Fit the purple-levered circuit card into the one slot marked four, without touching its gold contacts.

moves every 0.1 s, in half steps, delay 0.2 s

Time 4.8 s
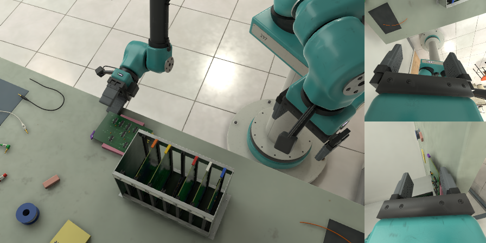C558 R447714393456519412509598517062 L556634330500600500439500579094

R499506496505500496460
R499510498509500495460
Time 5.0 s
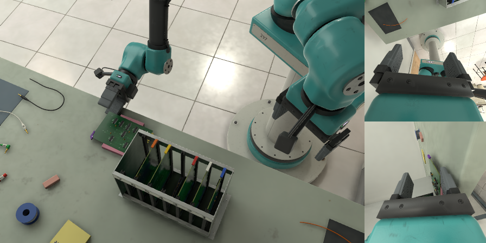C558 R447714392456520413509598517062 L556634330500600500439500579094

R501510502513500494461
R501510502514500492500
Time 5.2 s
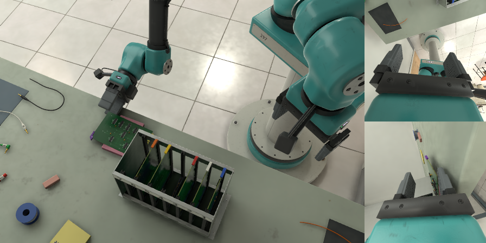C558 R447715392456523413511597520047 L556634329500600500439500579094

R501508502511500495500
R498504501507500496500
